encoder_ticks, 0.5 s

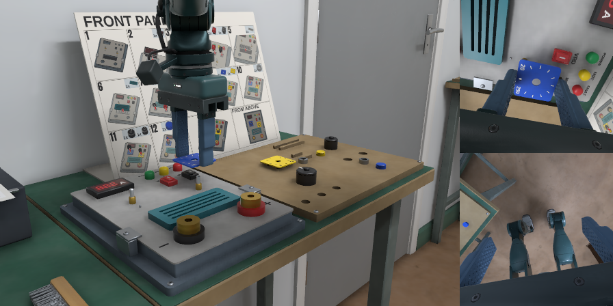R joints 113 26 -91 99 -68 95 -105, 412 -63 270, 0 0 -100, 0 -100 0, 110. L joints 43 104 -62 104 96 -70 -54, 300 545 69, 0 0 -100, 83 56 0, 49. Torso joints 367. Base. Camera -338 581 269, 94 -14 -30, -15 -99 -1
3336,2340,1012,3179,1276,3132,849,110,2535,3233,1341,3235,3140,1254,1432,49,367,0,0,2048

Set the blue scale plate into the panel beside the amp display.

3336,2340,1011,3179,1276,3132,849,110,2533,3299,1244,3102,3240,1320,1206,40,367,0,0,2048
